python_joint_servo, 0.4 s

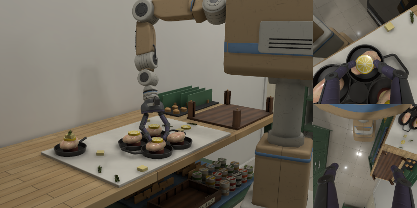R joints 158 -16 -116 79 -47 72 108, 283 29 536, 0 0 -100, 0 100 0, 126, tips 0 -74 146, 0 74 147. L joints -37 93 -68 108 -5 3 44, -128 457 77, -33 -32 -89, -70 71 0, 42, tips 0 29 146, 0 -29 147. Torso joints 704. Base. Camera -1359 -126 544, 88 42 -24, 43 -90 0
right.servo_j([2.763, -0.274, -2.027, 1.373, -0.824, 1.264, 1.891])
right.gripper.move(0.126)
right.move_thumb(0.000, -0.074, 0.146)
right.move_index(0.000, 0.074, 0.147)
left.servo_j([-0.652, 1.627, -1.179, 1.891, -0.079, 0.055, 0.763])
left.gripper.move(0.042)
left.move_thumb(0.000, 0.029, 0.146)
left.move_index(0.000, -0.029, 0.147)
torso.move(0.704)
base.move(0.000, 0.000, 0.000)

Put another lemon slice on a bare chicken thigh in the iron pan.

left.servo_j([-0.655, 1.695, -1.196, 1.941, -0.034, 0.087, 0.827])
left.gripper.move(0.064)
left.move_thumb(0.000, 0.040, 0.146)
left.move_index(0.000, -0.041, 0.147)
